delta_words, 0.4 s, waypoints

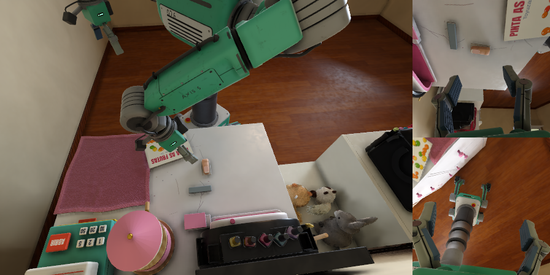R -331 354 632, 0 100 0, -72 0 70, 116. L -53 486 296, 38 92 12, -45 7 89, 67. Base. Camera 637, 0 82 57, 100 0 0

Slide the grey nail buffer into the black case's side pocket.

R right 0 tipaway 0 L right 7 down 81 near 66 tipaway 9 cw 17 tipright 20 close 18 B500500500
